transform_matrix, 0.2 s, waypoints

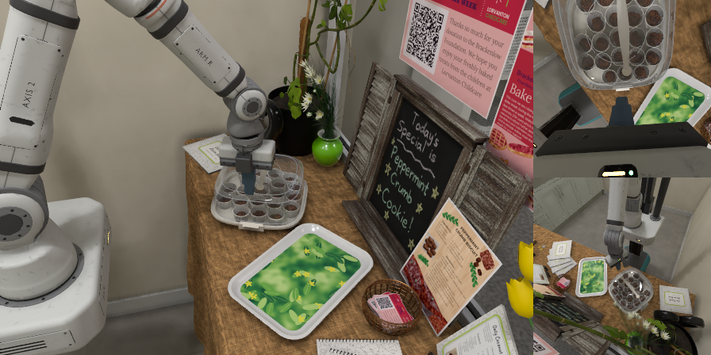R 489 118 129, 3 5 -100, 91 -42 1, 0. Camera 341 -633 702, 20 79 -58, 97 -24 0
matrix: 0.414 0.910 0.031 0.489 0.909 -0.415 0.047 0.118 0.056 0.009 -0.998 0.129; gripper: 0.000

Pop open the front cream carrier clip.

matrix: 0.416 0.909 0.024 0.484 0.908 -0.416 0.039 0.106 0.045 0.006 -0.999 0.117
